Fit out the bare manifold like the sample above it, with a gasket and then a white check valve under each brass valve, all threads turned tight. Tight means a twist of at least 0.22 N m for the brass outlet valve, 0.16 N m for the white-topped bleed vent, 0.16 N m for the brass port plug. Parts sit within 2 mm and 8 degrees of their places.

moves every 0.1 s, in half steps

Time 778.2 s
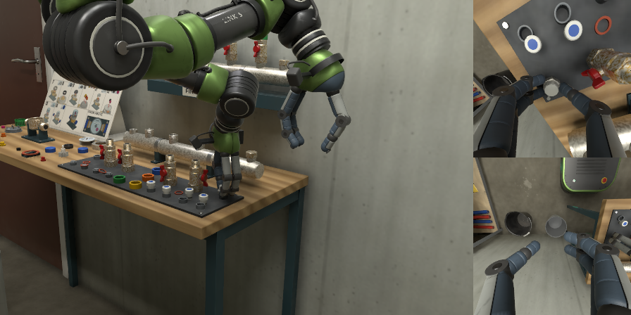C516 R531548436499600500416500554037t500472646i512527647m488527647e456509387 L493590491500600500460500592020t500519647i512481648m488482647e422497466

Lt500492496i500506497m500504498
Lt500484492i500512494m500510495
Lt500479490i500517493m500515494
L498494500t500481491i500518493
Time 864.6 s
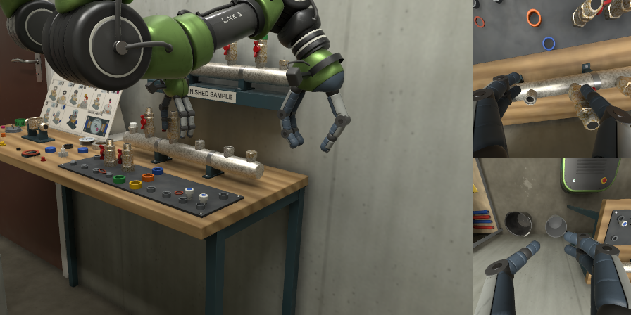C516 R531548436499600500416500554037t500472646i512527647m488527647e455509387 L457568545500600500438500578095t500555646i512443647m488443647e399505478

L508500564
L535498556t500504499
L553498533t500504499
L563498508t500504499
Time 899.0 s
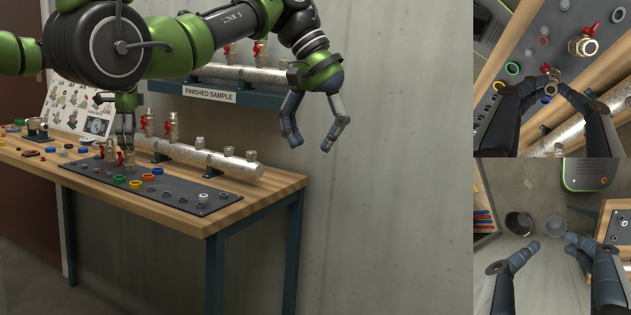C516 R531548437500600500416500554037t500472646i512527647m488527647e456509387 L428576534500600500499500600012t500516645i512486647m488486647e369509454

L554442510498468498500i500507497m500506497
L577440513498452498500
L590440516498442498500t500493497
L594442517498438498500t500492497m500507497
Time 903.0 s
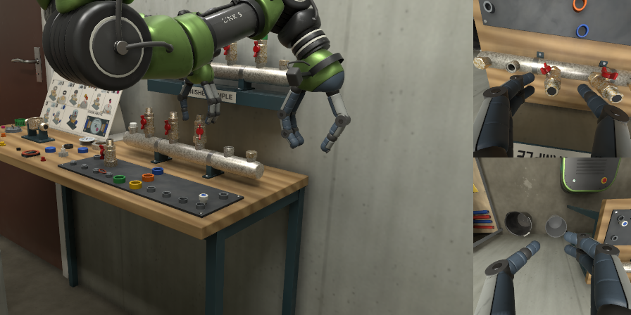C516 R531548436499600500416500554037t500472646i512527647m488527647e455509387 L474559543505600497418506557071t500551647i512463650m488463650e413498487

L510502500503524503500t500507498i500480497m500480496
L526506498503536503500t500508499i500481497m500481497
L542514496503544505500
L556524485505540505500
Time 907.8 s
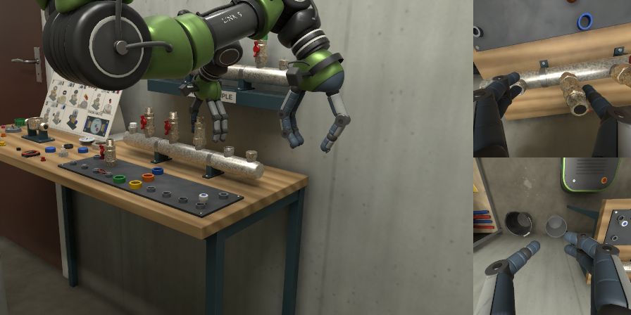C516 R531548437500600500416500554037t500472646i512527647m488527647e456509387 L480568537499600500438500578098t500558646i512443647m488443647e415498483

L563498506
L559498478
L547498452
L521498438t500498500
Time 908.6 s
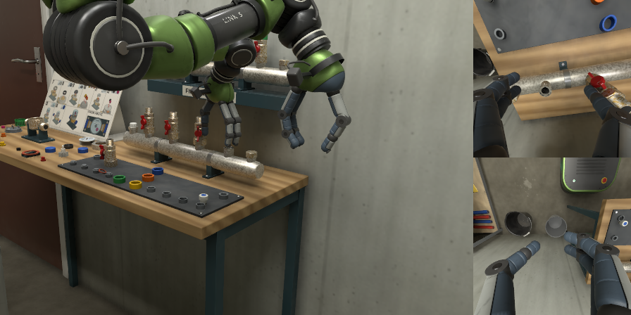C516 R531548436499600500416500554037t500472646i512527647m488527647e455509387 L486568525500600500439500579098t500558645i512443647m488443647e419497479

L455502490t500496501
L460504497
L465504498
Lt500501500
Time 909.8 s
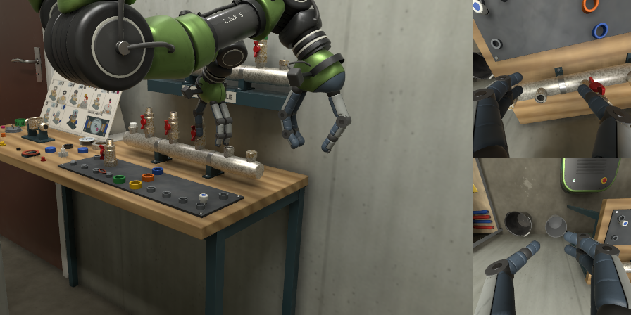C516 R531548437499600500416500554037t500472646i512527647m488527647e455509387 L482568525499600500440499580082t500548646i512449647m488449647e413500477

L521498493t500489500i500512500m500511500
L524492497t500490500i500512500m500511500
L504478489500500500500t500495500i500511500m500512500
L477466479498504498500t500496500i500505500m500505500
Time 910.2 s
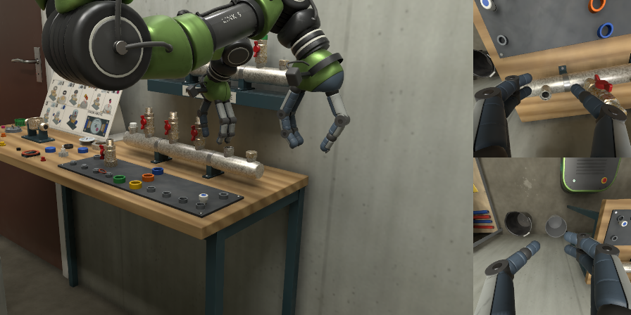C516 R531548437499600500416500554037t500472646i512527647m488527647e455509387 L485566523499600500439500579059t500538646i512463647m488462647e417498478

L437470459493516497500i500504500m500505500
L403484444489530496500t500492499i500504500m500504500
L378500444487542497500t500499500i500502500m500503500
L368510454485546497500
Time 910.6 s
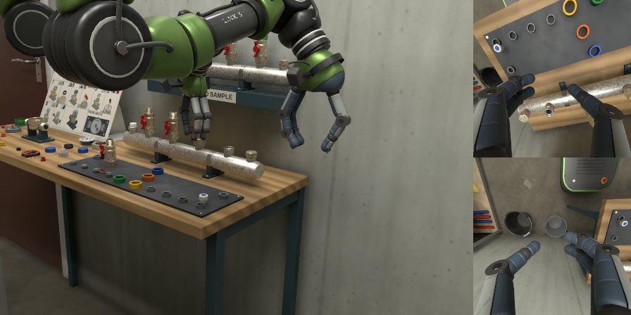C516 R531548436499600500416500554037t500472646i512527647m488527647e455509387 L469564515501600494454506589052t500534645i512465647m488465647e400506471

L365520475485546497500
L367528493485546495500
L367534510485546495500
L369536518485546495500
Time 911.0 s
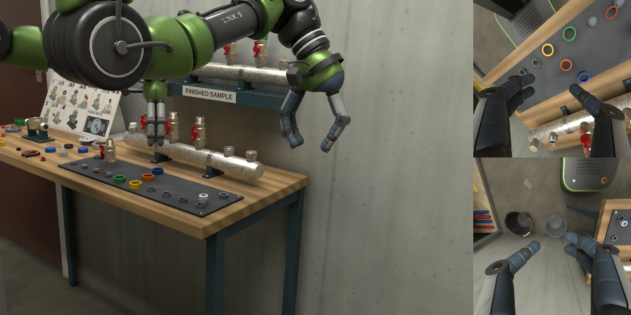C516 R531548437499600500416500554037t500472646i512527647m488527647e456509387 L446569514500599484480516597054t500536646i512465647m488465647e377509463

L368538524485546497500
L368538524485546497500
L370538526487544497500
L374536525489540496500
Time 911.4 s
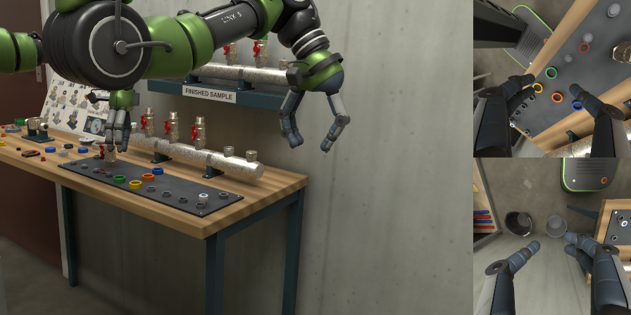C516 R531548436500600500416500554037t500472646i512527647m488527647e456509387 L427575517497597476504525597054t500536646i512465647m488465647e367509453

L394530520493528497500
L419524514
L453514509
hold
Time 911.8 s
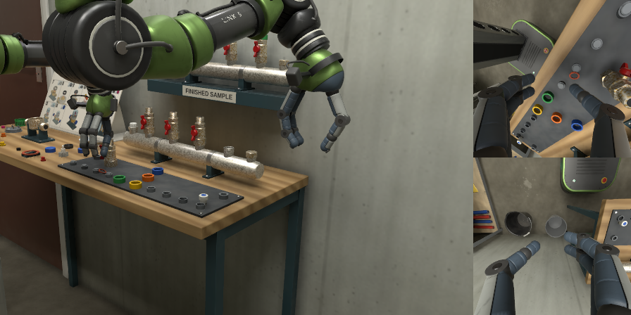C516 R531548437500600500416500554037t500472646i512527647m488527647e456509387 L411579521496596473516528595054t500536646i512465647m488465647e366508446

L492500500
hold
hold
hold
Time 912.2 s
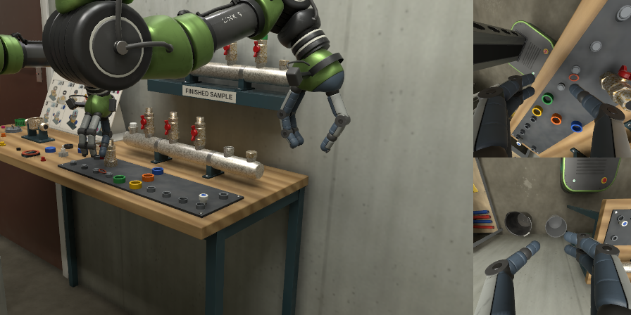C516 R531548437500600500416500554037t500472646i512527647m488527647e456509387 L411579521495596473516527595054t500536646i512465647m488465647e366508446

L500518498
L500536498
L500546498
L500546500
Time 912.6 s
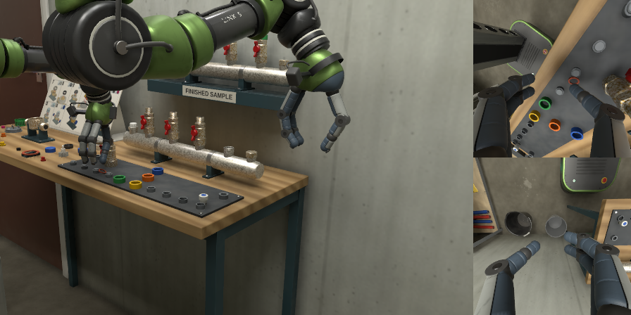C516 R531548437500600500416500554037t500472646i512527647m488527647e456509387 L411585521495596473516527595054t500536646i512465647m488465647e366508447

L500540498500502500500
L500534498
L500520498
hold
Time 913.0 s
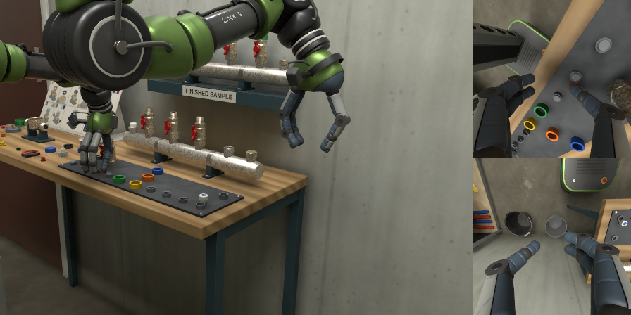C516 R531548437500600500416500554037t500472646i512527647m488527647e456509387 L411590521495596473517527595053t500535646i512465647m488465647e367508448

L506502501
L515502503t500501500
L524502505
L526502506
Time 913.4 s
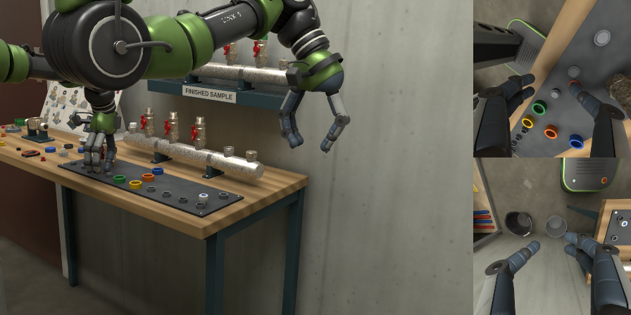C516 R531548436500600500416500554037t500472646i512527647m488527647e456509387 L413590521495596473517527595052t500535645i512465647m488465647e368508450

L526502506t500502500
L524502507t500503500
L524500507
L524500507t500504501
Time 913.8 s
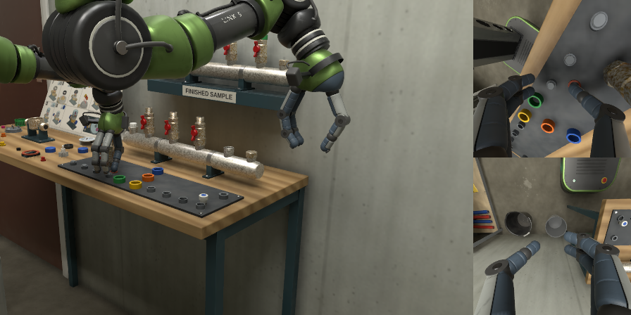C516 R531548436500600500416500554037t500472646i512527647m488527647e456509387 L418590523495596473516527595052t500535645i512465647m488465647e369509453

L524502507
L522502505t500504501
L513500503
L504496499500500500500
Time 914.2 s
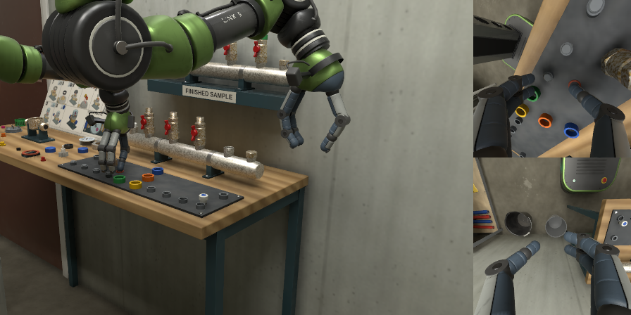C516 R531548436500600500416500554037t500472646i512527647m488527647e456509387 L421590524495596473516527595053t500535645i512465647m488465647e371509455

L498482498508506498500t500504501
L498468500517512494500
L499458513531522491500t500499500
L502458526537526490500
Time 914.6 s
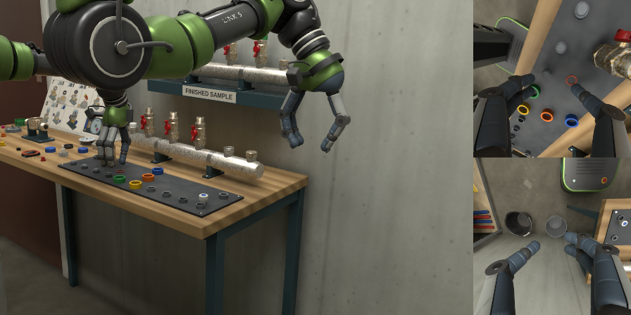C516 R531548437500600500416500554037t500472646i512527647m488527647e456509387 L421586525496598482523518596056t500539646i512465647m488465647e368509451

L501468533535524490500t500498499
L503478532527518492500
L501490522516510496500t500499500
hold
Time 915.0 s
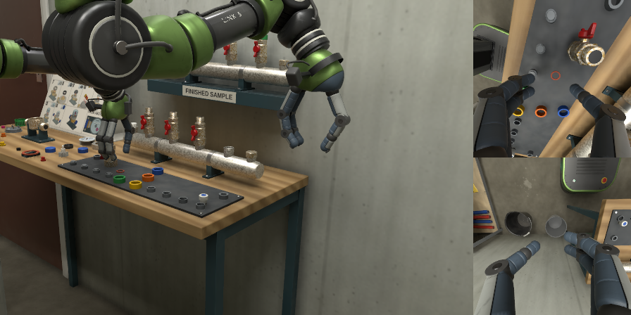C516 R531548436500600500416500554037t500472646i512527647m488527647e456509387 L422582531500600500535500594054t500537646i512465647m488465647e365508447

hold
hold
hold
L500502498t500496500i500504500m500505500
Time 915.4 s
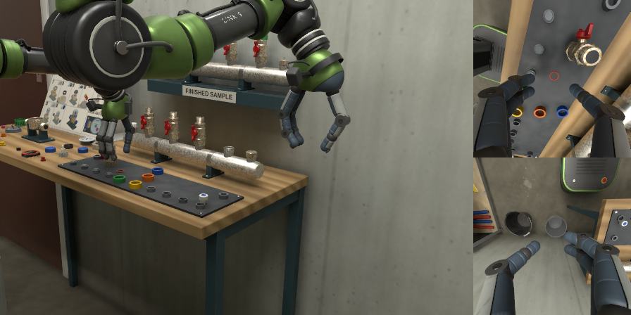C516 R531548437500600500416500554037t500472646i512527647m488527647e456509387 L422582531499600500535500594054t500536646i512465647m488465647e365508447

L500504500t500488500i500512500m500512500
L500506500t500488500i500512500m500513500
L500508500t500487500i500512500m500513500
L498508500t500494500i500504500m500504500
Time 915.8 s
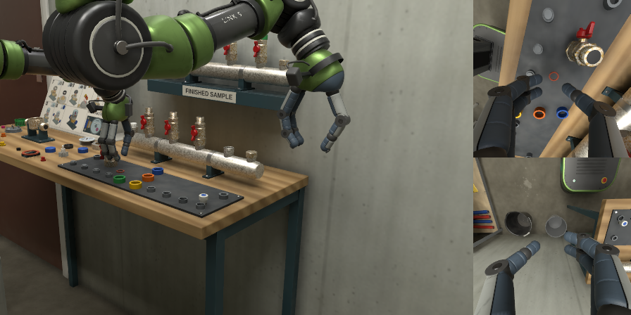C516 R531548437500600500416500554037t500472646i512527647m488527647e456509387 L422583531499600500535500594027t500523646i512478647m488479647e365508448

L500508500t500491497i500506498m500507498
L500508500t500496500i500503500m500504500
L500508500t500496500i500504500m500505500
L500508500t500499501i500503501
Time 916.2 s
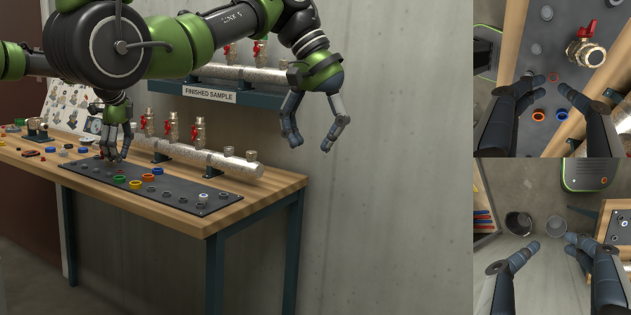C516 R531548437500600500416500554037t500472646i512527647m488527647e456509387 L422585532499600500535500594017t500517645i512482646m488484647e365508448

L498510500500500498500t500495498i500504499m500505498
L500520500t500485494i500511496m500512496
L500532500t500501500i500501500m500499500
L500538500
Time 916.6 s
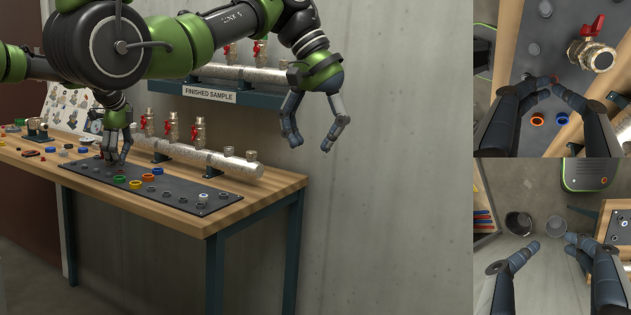C516 R531548437500600500416500554037t500472646i512527647m488527647e456509387 L422589532500600500535500594005t500511643i512488645m488489645e366508449

L500536500m500494502
hold
L498510498t500501501
L498502498
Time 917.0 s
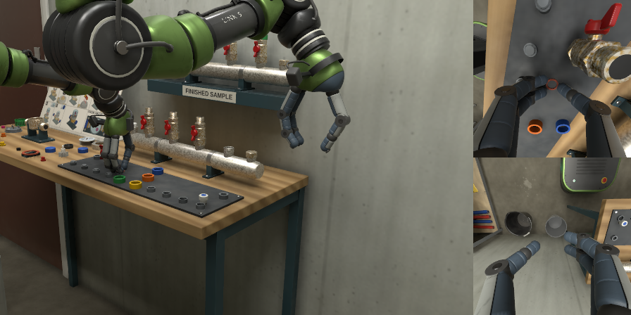C516 R531548437500600500416500554037t500472646i512527647m488527647e456509387 L422593532500600500535500594014t500517645i512485646m488485646e367508450

hold
hold
Lt500495500i500504500m500504500
hold
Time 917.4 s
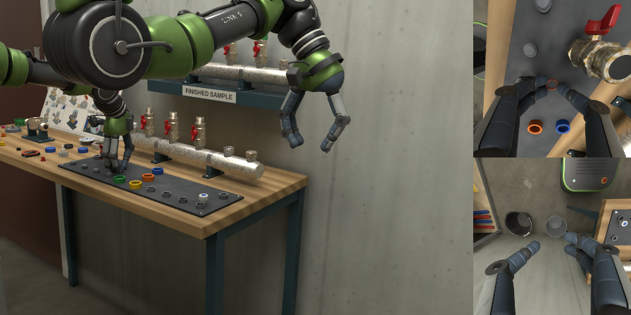C516 R531548436500600500416500554037t500472646i512527647m488527647e456509387 L422593532500600500535500594011t500515646i512486646m488486646e367508450

Lt500495500i500504500m500504500
Lt500495500i500504500m500505500
Lt500495500i500504500
Lt500495500i500505500m500505500
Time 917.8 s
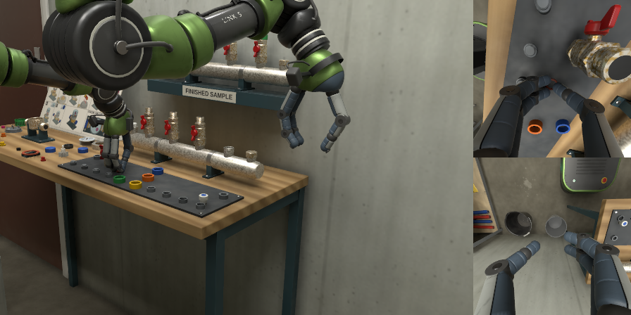C516 R531548437500600500416500554037t500472646i512527647m488527647e456509387 L422593532500600500535500594002t500509645i512490647m488490647e367508450

Lt500499500i500501500m500501500
Lt500497498i500503498m500503498
Lt500495498i500504498m500504498
Lt500495498
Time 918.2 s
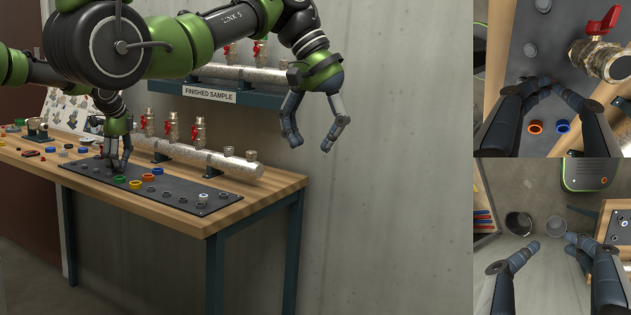C516 R531548437500600500416500554037t500472646i512527647m488527647e456509387 L422593532500600500535500594002t500509645i512490647m488490647e367508450

L500500498
hold
hold
hold
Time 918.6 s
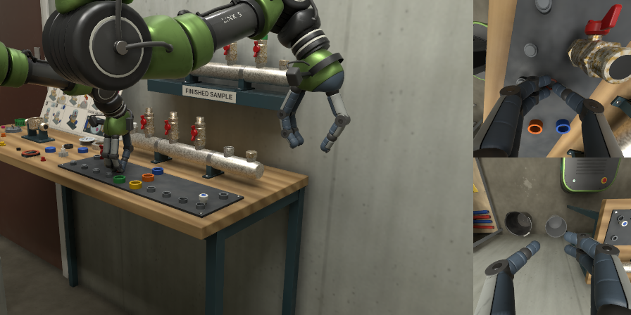C516 R531548437500600500416500554037t500472646i512527647m488527647e456509387 L422593532500600500535500594002t500509645i512490647m488490647e367508450

hold
hold
hold
hold
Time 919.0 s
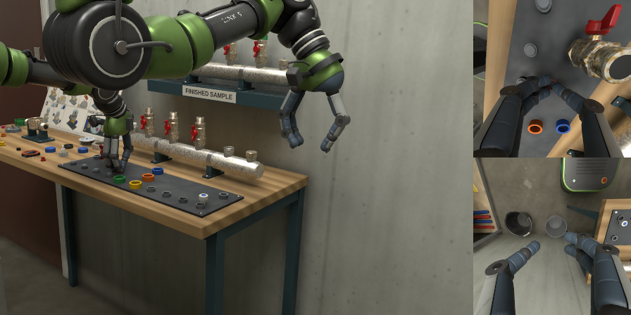C516 R531548437500600500416500554037t500472646i512527647m488527647e456509387 L422593532500600500535500594002t500509645i512490647m488490647e367508450

L505488497
L519466494
L546446485
L577436476
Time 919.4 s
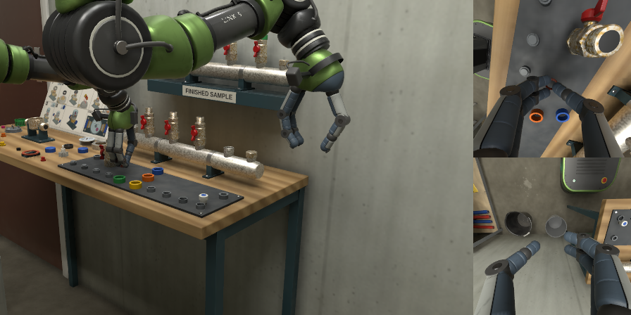C516 R531548437500600500416500554037t500472646i512527647m488527647e456509387 L427587531500600500535500594001t500509645i512490647m488491647e366508450

L602436470
L616436467
L620438466
L619438465
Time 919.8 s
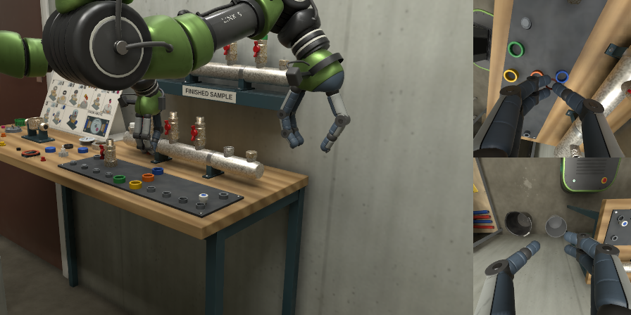C516 R531548437500600500416500554037t500472646i512527647m488527647e456509387 L446576525500600500535500594001t500509645i512490647m488491647e370509457

L618438467
L618440469
L622444478
L625452492
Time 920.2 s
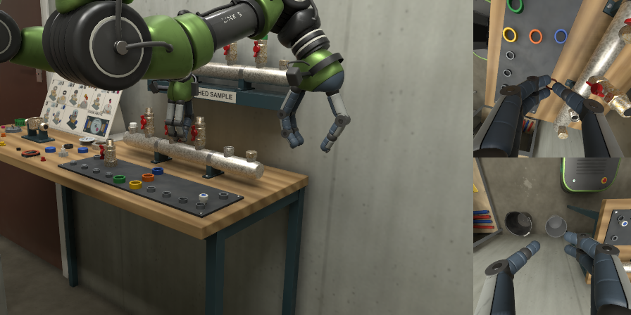C516 R531548436500600500416500554037t500472646i512527647m488527647e456509387 L468566521500600500535500594001t500509645i512490647m488491647e382509465

L627462510
L627472524
L612480534
L590488533
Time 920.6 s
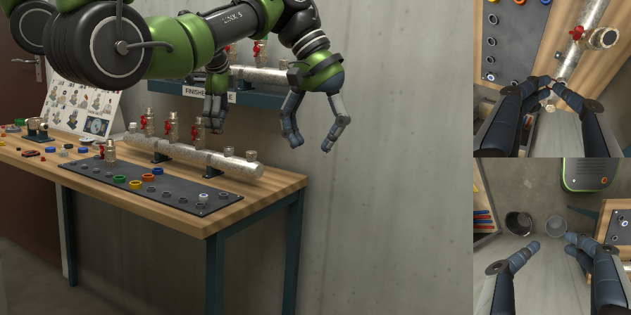C516 R531548437500600500416500554037t500472646i512527647m488527647e456509387 L489562525500600500535500594001t500509645i512490647m488491647e401505473

L557492526
L528496514
hold
hold
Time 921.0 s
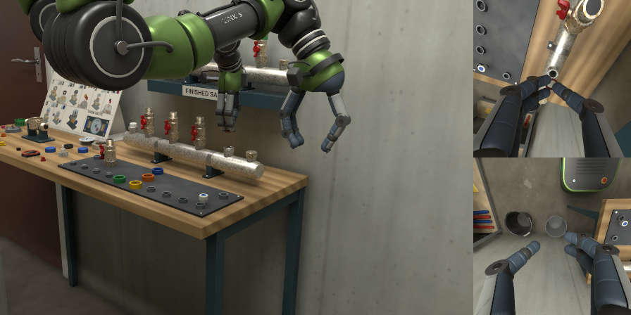C516 R531548436499600500416500554037t500472646i512527647m488527647e455509387 L494561527500600500535500594001t500509645i512490647m488491647e409502476

hold
hold
L498516500
L498534502
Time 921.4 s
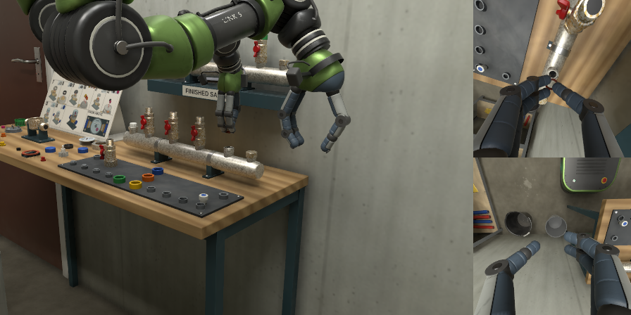C516 R531548436499600500416500554037t500472646i512527647m488527647e455509387 L494563528500600500535500594001t500509645i512490647m488491647e409502476

L498546502
L498544502
L498538500
L498530500
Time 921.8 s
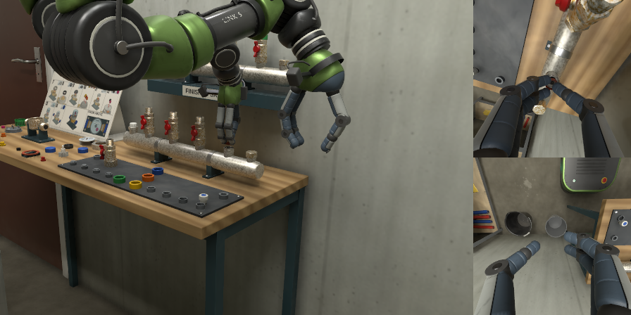C516 R531548436499600500416500554037t500472646i512527647m488527647e455509387 L494571528500600500535500594001t500509645i512490647m488491647e410502477

L498520498
hold
hold
hold
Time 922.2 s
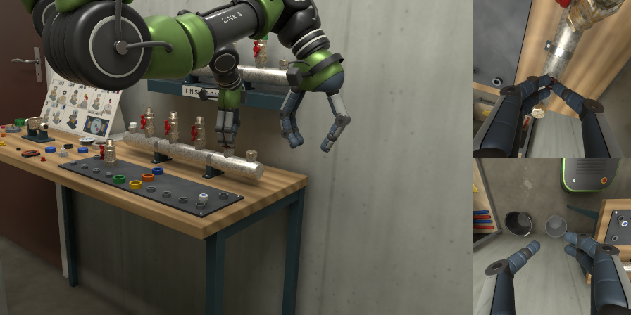C516 R531548436500600500416500554037t500472646i512527647m488527647e455509387 L494572528500600500535500594001t500509645i512490647m488491647e410501477

L498500498t500497498i500503498m500503498
L498498498t500501499i500499499m500499499
Lt500507500i500495500m500495500
L497492497t500508500i500494500m500493500
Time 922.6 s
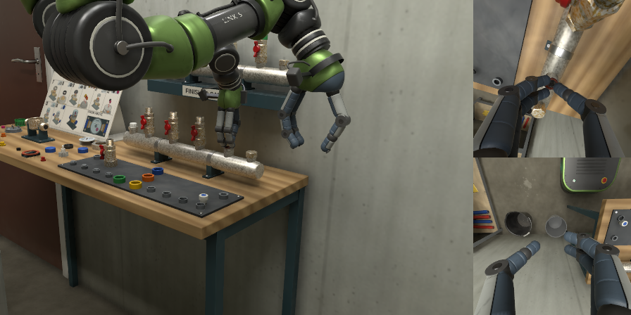C516 R531548436499600500416500554037t500472646i512527647m488527647e456509387 L495572528500600500535500594007t500512645i512487646m488488646e410501477

L491476486t500507501
L481462470
L466468440
L453484410
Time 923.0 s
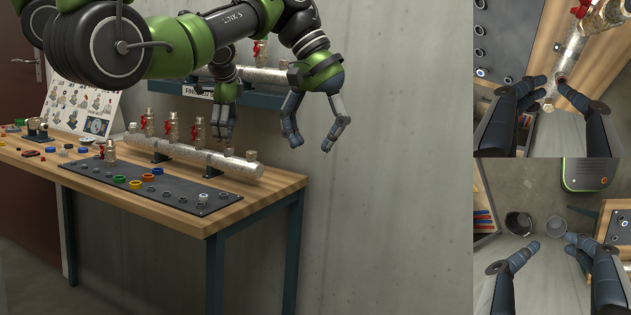C516 R531548436499600500416500554037t500472646i512527647m488527647e455509387 L491567522500600500535500594016t500517646i512484646m488484646e406504474

L452504388
L456518379
L468532376
L476540376
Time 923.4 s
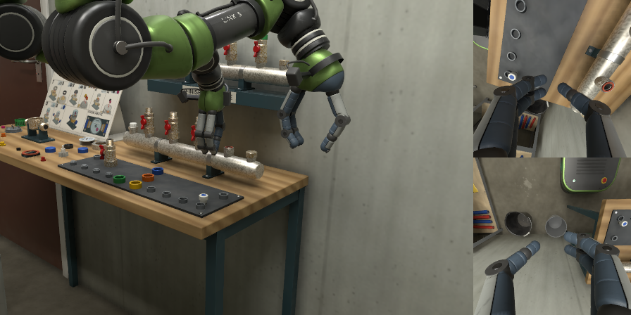C516 R531548436500600500416500554037t500472646i512527647m488527647e456509387 L484571501500600500535499594016t500517646i512484646m488484646e395507466

L482544377
L485546382
L488538402
L491528424
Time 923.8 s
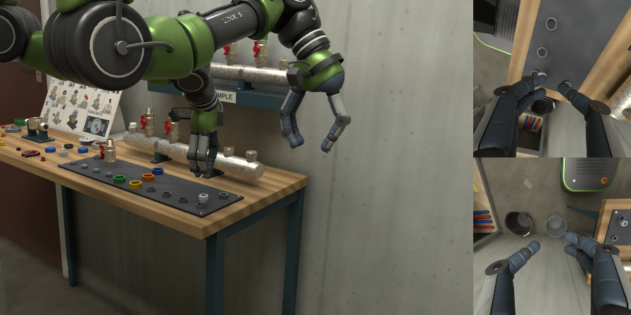C516 R531548436499600500416500554037t500472646i512527647m488527647e456509387 L482578482500600501535499594016t500517646i512484646m488484646e391508462

L492516457
hold
L499502494
hold
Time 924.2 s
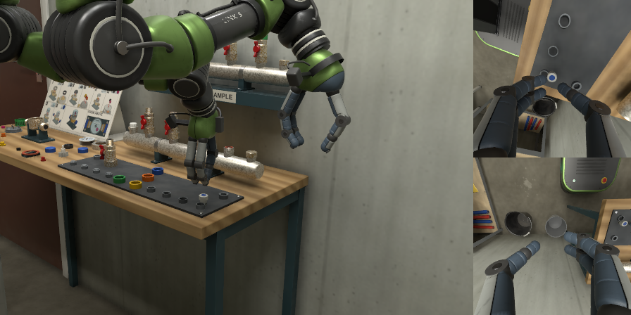C516 R531548436499600500416500554037t500472646i512527647m488527647e456509387 L482580478500600500535500594016t500517646i512484646m488484646e391508461

hold
hold
L498516498
L498532498
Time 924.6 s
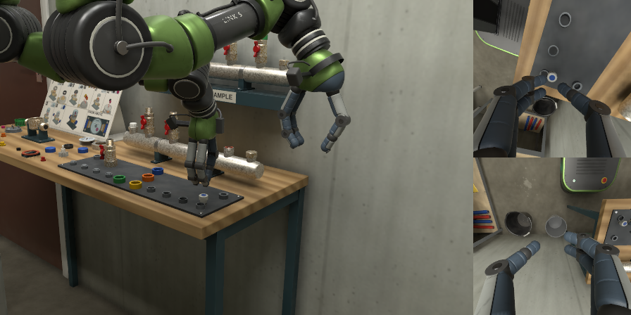C516 R531548436499600500416500554037t500472646i512527647m488527647e456509387 L482581478500600500535500594016t500517646i512484646m488484646e391508461

L498544500
L498540500
L498528500
hold
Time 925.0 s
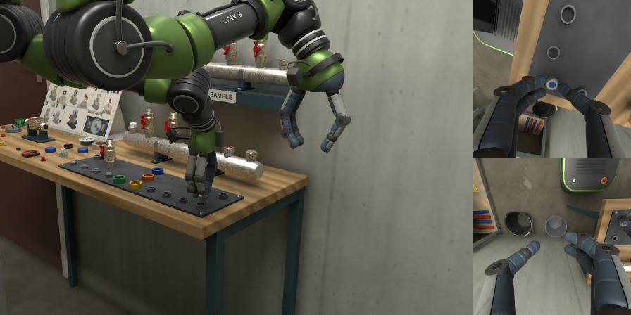C516 R531548436499600500416500554037t500472646i512527647m488527647e456509387 L482588478500600500535500594016t500517646i512484646m488484646e393508461

hold
hold
Lt500495500i500504500m500503500
Lm500504500
